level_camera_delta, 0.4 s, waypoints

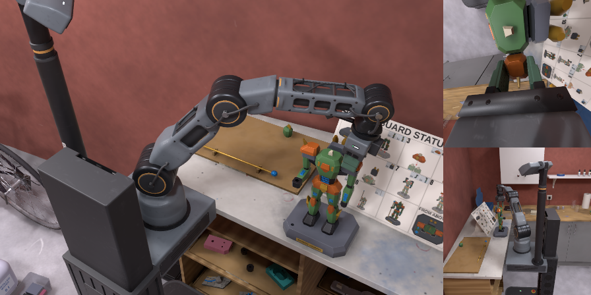R 302 813 903, -13 99 9, 56 -1 83, 35. Base. Camera 1121, -2 64 77, 100 4 0

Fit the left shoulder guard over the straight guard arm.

R500505500500500500517 B500500500
